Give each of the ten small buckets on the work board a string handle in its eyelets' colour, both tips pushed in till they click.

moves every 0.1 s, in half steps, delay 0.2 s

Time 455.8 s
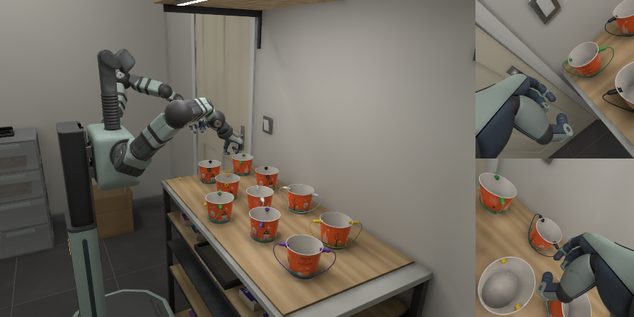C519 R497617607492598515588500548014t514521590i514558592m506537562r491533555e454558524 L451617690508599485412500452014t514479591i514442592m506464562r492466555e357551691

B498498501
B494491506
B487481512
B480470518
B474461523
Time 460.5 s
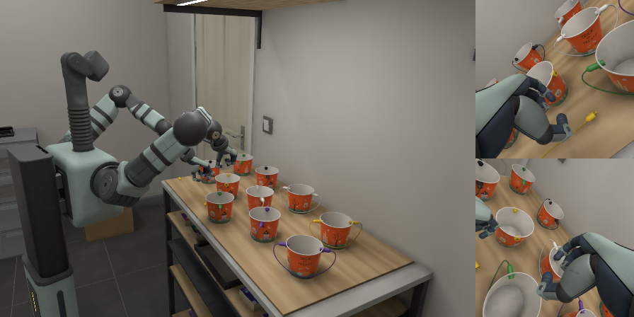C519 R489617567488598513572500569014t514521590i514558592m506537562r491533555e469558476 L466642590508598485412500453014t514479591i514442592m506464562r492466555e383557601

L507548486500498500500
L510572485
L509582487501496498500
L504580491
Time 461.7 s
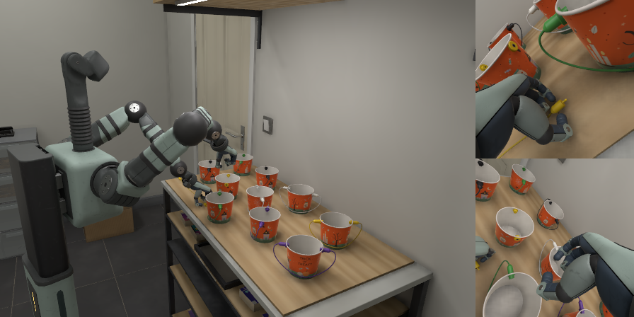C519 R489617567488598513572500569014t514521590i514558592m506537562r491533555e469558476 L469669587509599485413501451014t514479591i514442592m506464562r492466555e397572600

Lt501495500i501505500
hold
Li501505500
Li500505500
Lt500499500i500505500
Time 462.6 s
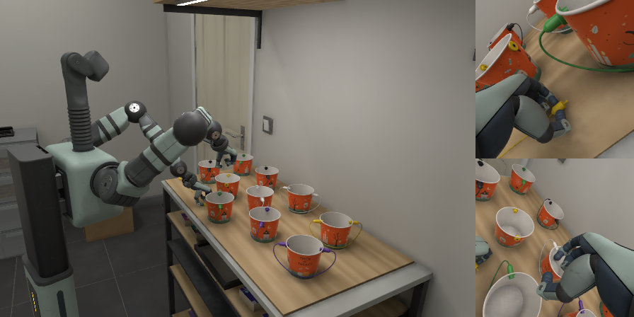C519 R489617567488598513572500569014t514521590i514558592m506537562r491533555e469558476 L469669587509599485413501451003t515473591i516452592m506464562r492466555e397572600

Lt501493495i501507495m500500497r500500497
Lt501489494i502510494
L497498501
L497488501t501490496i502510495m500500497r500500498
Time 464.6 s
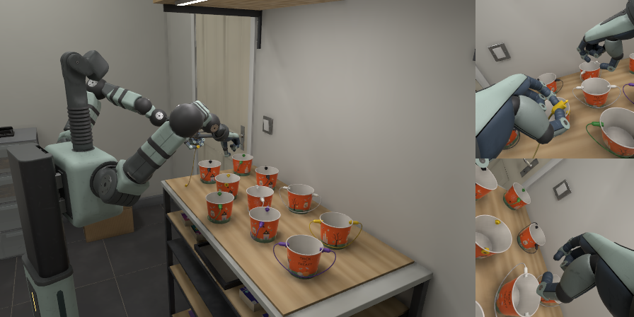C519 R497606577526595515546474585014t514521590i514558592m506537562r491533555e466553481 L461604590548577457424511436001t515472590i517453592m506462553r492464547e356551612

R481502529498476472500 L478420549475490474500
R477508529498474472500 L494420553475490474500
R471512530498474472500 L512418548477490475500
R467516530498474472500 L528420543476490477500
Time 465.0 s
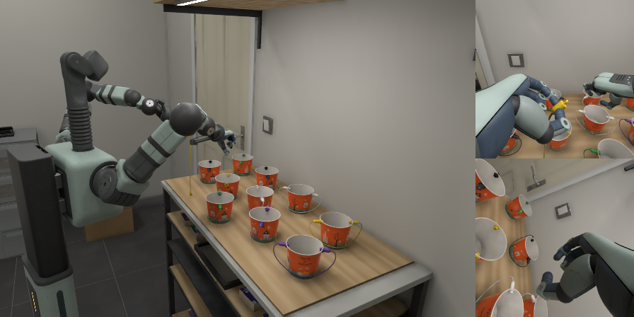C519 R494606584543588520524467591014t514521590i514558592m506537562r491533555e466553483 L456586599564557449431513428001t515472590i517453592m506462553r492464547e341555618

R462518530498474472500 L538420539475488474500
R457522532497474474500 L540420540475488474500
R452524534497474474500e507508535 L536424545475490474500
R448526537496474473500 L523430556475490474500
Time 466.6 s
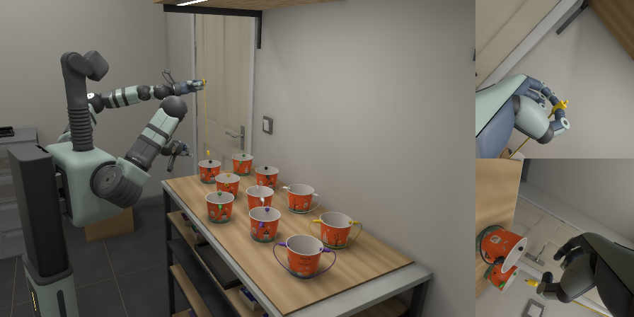C519 R448623627576539552445497583014t514521590i514558592m506537562r491533555e448556530 L464547644588483456456500410001t515472590i517453592m506462553r492464547e343570629

R495496506e491504509
hold
hold
L497498496t502490496i501511493
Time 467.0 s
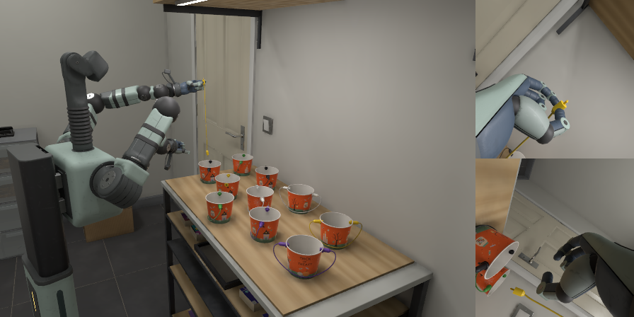C519 R445622632578534552445500583014t514521590i514558592m506537562r491533555e442558537 L465547644588483456456500410001t515472590i517453592m506462553r492464547e343570629

hold
R501498498 L498498495
hold
hold
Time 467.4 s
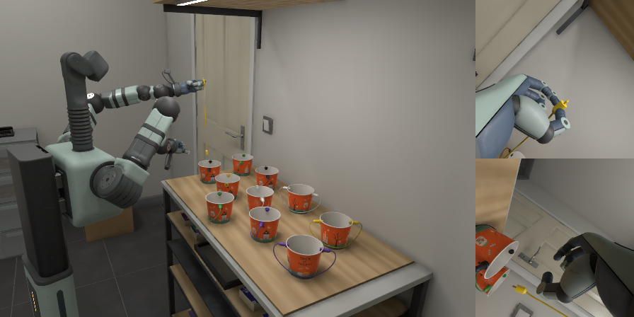C519 R445622632578534552445500583014t514521590i514558592m506537562r491533555e441557537 L464547644588483456456500410001t516472590i517454592m506462553r492464547e343570629

hold
hold
hold
hold
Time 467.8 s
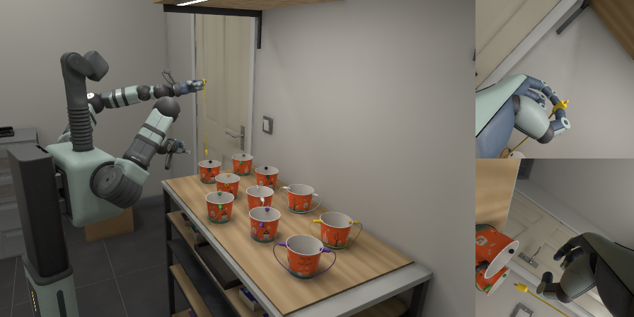C519 R445622632578534552445500583014t514521590i514558592m506537562r491533555e442557537 L465547643588483456456500410001t516472590i517454592m506462553r492464547e343570629

hold
hold
hold
R515500505
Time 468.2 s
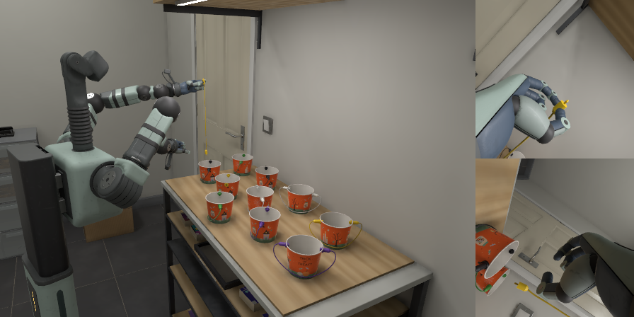C519 R445622632578534552445500583014t514521590i514558592m506537562r491533555e442557537 L465547643588483456456500410001t516472590i517454592m506462553r492464547e343570629

R531502513
R546504519 L500498496
R550504521500498500500
R546504521
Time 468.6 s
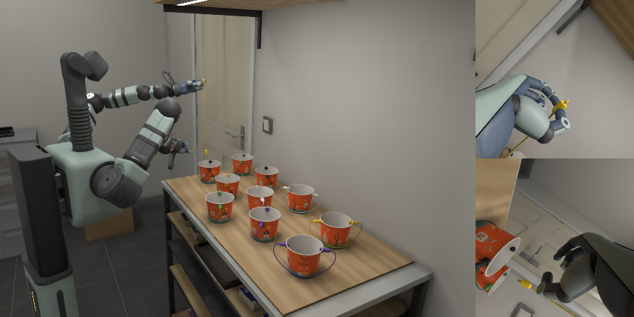C519 R449622634578534552445500583014t514521590i514558592m506537562r491533555e443558537 L464547643588483456456500410001t516472590i517454592m506462553r492464547e343570629

R535502515
R519500507
hold
hold
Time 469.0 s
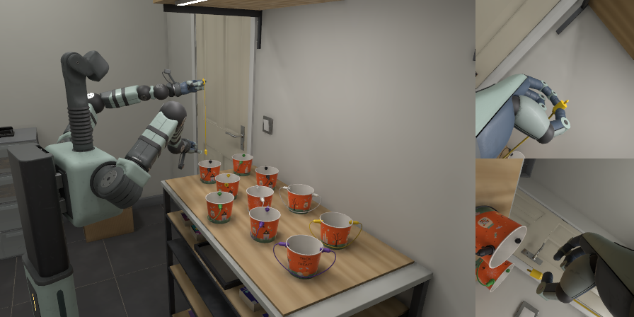C519 R458623639578534553444500583014t514521590i514558592m506537562r491533555e446561537 L465547643588483456456500410001t516472590i517454592m506462553r492464547e343569629

R500498496
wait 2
L503500495
L503500495
Lt503490496
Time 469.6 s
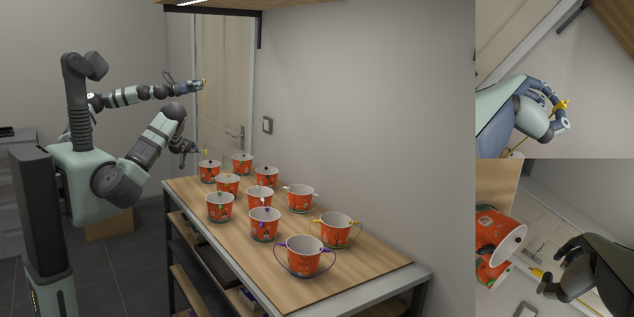C519 R459623639578534553444500583014t514521590i514558592m506537562r491533555e447562537 L464547643588483456456500410001t516472590i517454592m506462553r492464547e343569629

hold
L500498496
hold
hold
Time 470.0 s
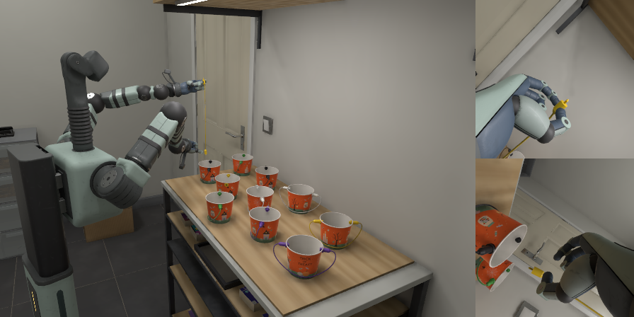C519 R459623639578534553444500583014t514521590i514558592m506537562r491533555e447562537 L465547643588483456456500410001t517472590i517454592m506462553r492464547e343569629

R514500507498500495500
R529504517496500487500
R537508521496500489500
R531510518498500495500e511526514
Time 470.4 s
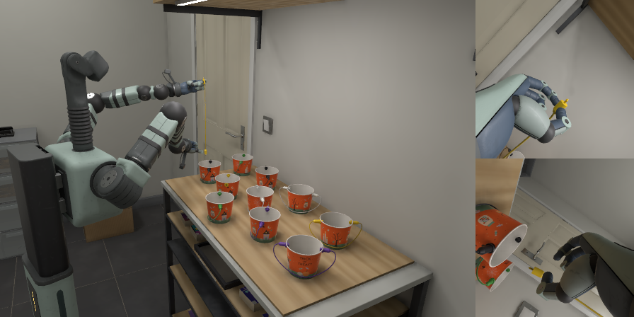C519 R459623639578534553444500583014t514521590i514558592m506537562r491533555e447562538 L465547643588483456456500410001t517472590i517454592m506462553r492464547e343569629

R519506507499500497500
R507500499
hold
hold
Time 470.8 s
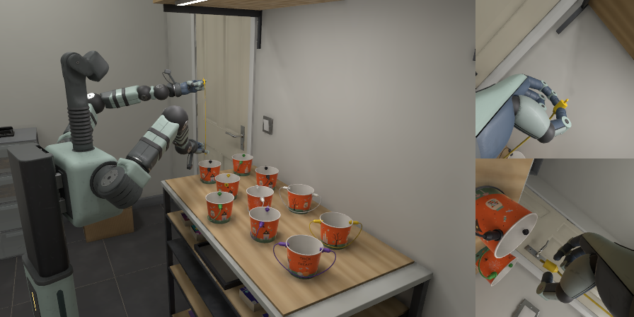C519 R466625644580530552444506583014t514521590i514558592m506537562r491533555e447566540 L465547643588483456456500410001t517472590i517454592m506462553r492464547e344569629

hold
hold
R500500496
R498498495t500501500i500498500
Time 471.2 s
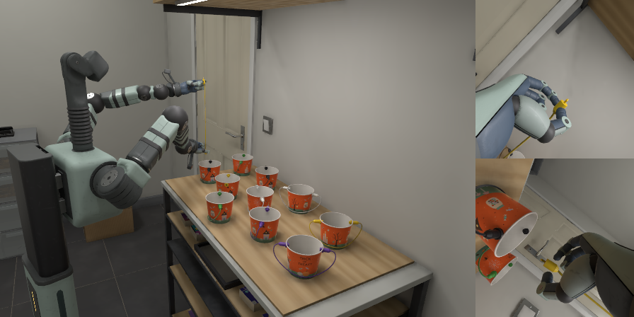C519 R466625644580530552444506583014t514521590i514558592m506537562r491533555e447566540 L465547643588483456456500410001t517472590i517454592m506462553r492464547e343569629

R498498495t500505500i501495500
Ri501495500
Ri501495500
Rt500502500i500495500
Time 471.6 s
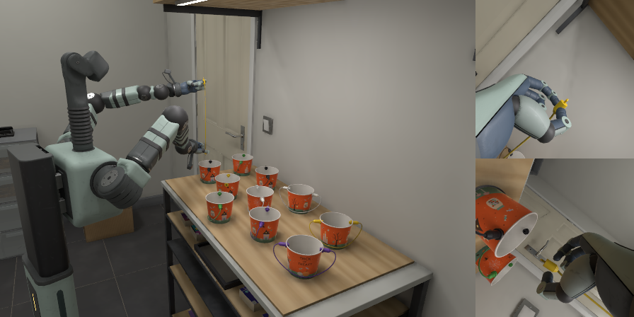C519 R466625644580530552444506583013t514521590i514557592m506537562r491533555e447565540 L465547643588483456456500410001t517472590i517454592m506462553r492464547e343569629

Ri500495500
Rt500502500i500495500
Rt500503500i501495500
Rt500500499i500498499
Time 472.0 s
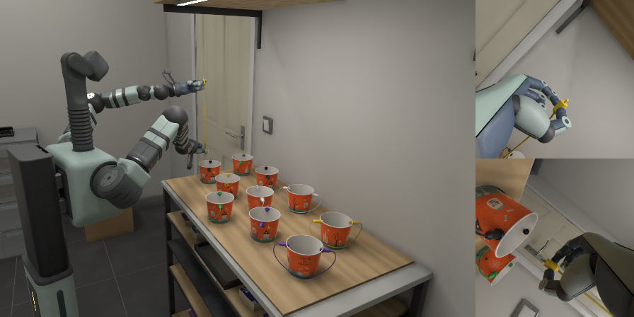C519 R466625644580530552444506583005t514526591i515550592m506537562r491533555e447565540 L465547643588483456456500410001t517472590i517454592m506462553r492464547e343569629

Rt501505497i501495496m500500499r500501499
Rt501509495i502491494m500500497r500500497
Rt501510495i502491494
Rt501511495i502490494m500500497r500500498
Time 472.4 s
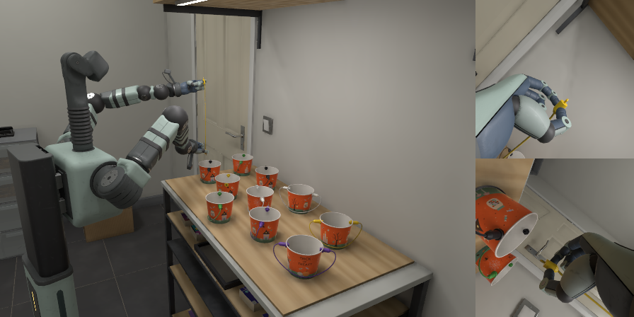C519 R466625644580530552444506583004t514526591i515548592m506537562r491533555e447565540 L465547643588483456456500410001t517472590i517454592m506462553r492464547e343569629

Ri501490495m500500497r500500498
Rr500500498
Rm500500497r500500498
hold
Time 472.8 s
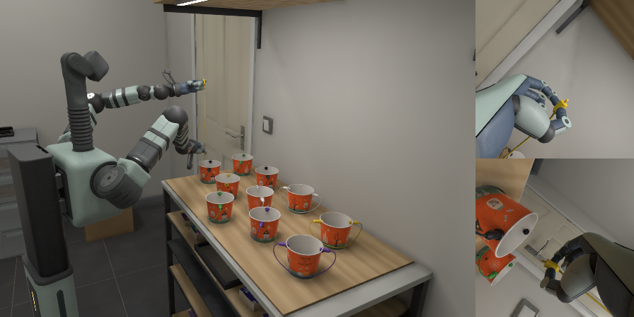C519 R466625644580530552444506583001t514528589i517546591m506537558r491534552e447565540 L465547643588483456456500410001t517472590i517454592m506462553r492464547e343569629

Rt503508497r500500498
Rt501503499i498497498m500500501r500500499
Rt501500500i499500500r500500501
Rt500499500i500501500
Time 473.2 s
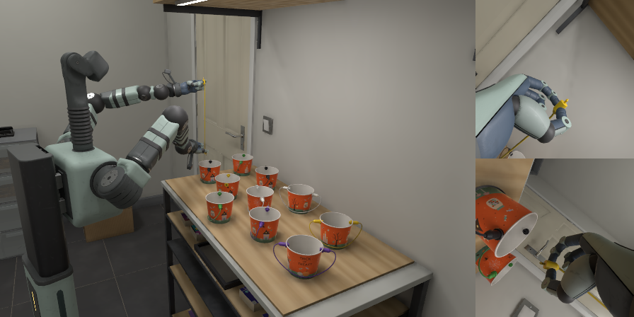C519 R466625644580530552444506583000t513528589i520545591m506537555r491534550e447565540 L465547643588483456456500410001t517472590i517454592m506462553r492464547e343569629

hold
Rt500499499i501501499
Rt501497500i500505500m500500502r500500501
Rt500493501i498510500m500500503r500500503
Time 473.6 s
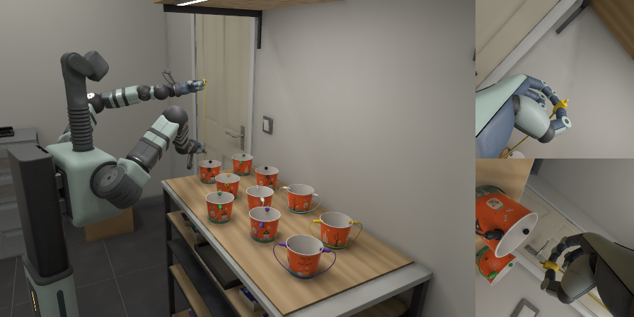C519 R466625644580530552444506583003t513527590i519547592m506537556r491534550e447565540 L465547643588483456456500410001t517472590i517454592m506462553r492464547e343569629

Rt501492501i497510500m500500504r500500503
Rt501496500i497506500m500500504r500500503
Rt501500500i497502500
Rt501502500
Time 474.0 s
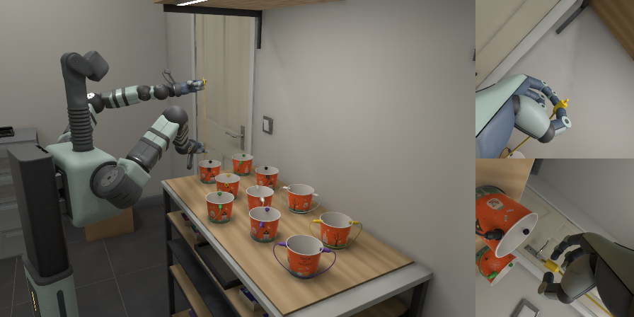C519 R466625644580530552444506583014t513520590i518556592m506537559r491534553e447565540 L465547643588483456456500410001t517472590i517454592m506462553r492464547e343569629

Rt500502500i498500500r500500501
hold
hold
hold
